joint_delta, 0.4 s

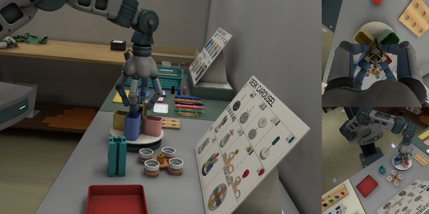R joints 51 -97 48 62 0 70 45, 509 230 138, 0 0 -100, 100 3 0, 54, tips 0 -38 157, 37 0 157, 0 36 157, -36 0 157. Torso joints 581. Camera 808 -699 470, -22 92 -33, 96 26 8

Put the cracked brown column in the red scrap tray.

R502499504502500493499486t500508500i493500500m500492500r507500500
